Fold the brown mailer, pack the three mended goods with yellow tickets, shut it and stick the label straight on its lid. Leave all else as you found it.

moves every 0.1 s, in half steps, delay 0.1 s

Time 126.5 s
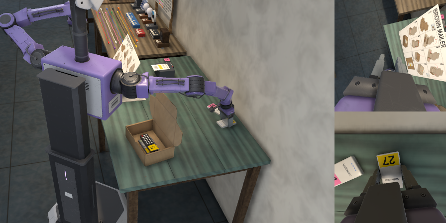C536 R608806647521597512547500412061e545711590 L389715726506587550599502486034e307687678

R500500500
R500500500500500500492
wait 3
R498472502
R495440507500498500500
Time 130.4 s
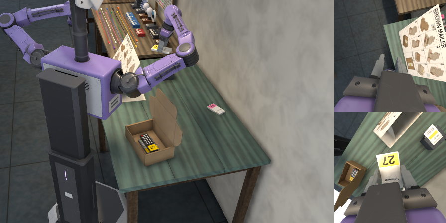C536 R505715690478597508535500594058e534678605 L389715726506587550599501486034e307687678

hold
hold
B498500498
B490500493
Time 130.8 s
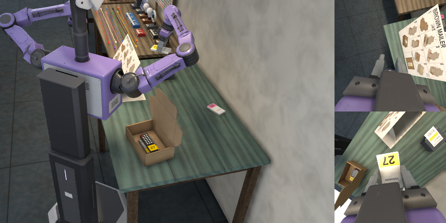C536 R505715690477597508534500594058e534678605 L389715726506587550599502486034e307687678

B478500487
B465500483
R497494486 B455500482
B446500475
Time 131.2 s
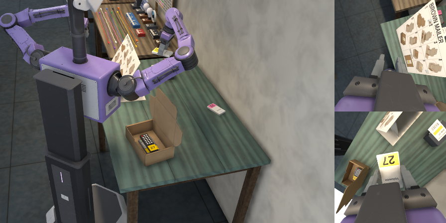C536 R507716679477597509539501592058e531678592 L393716721508587549598502481034e308687676

R493496495 L496498496 B439501468
B433501463
R502498498 B430501460
L502498496 B429501459
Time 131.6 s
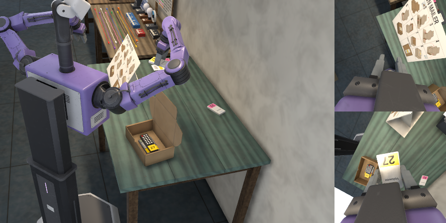C536 R503715647479597512548500588058e519678558 L394715700513587548596502471034e305686664

B430501457
R498498500 B434501459
B440501462
B447501465
